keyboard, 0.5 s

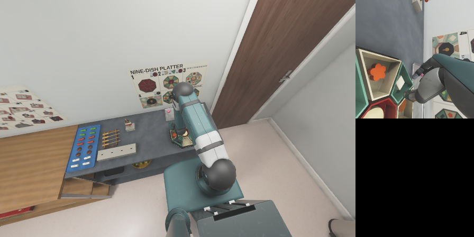R -20 914 539, 30 85 43, -84 2 54, 20, tips 15 22 124, 15 72 125, 7 43 74. Base. Camera 985, 0 83 56, 100 0 0

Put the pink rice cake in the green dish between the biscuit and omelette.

> a33 r2 w92 k7 e12 j9 x2 index 0 -1 0
